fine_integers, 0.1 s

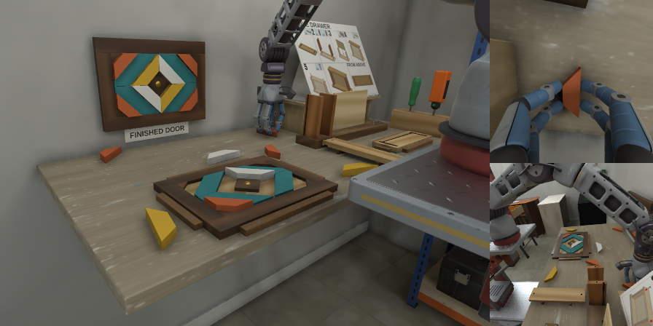R 921 -238 23, 1 0 -100, -18 98 0, 27, tips 19 -21 147, 18 22 147, -18 22 147, -18 -22 147. Camera 158 526 287, 71 -62 -34, -64 -76 4
92127,-23754,2280,-2894,31229,-67,2671,1859,-2103,14651,1842,2168,14682,-1842,2156,14668,-1842,-2202,14660

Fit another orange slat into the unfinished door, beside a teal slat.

92108,-23854,2780,-2892,31229,-69,964,1859,-1603,14651,1842,1568,14682,-1842,1655,14668,-1842,-1702,14660
